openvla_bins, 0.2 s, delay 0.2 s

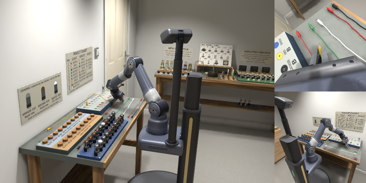R -135 75 2258, 36 59 73, 80 21 -56, 10. Base. Camera 767, 3 -96 -29

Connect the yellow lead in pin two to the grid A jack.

124 111 120 114 130 151 0 128 128 128
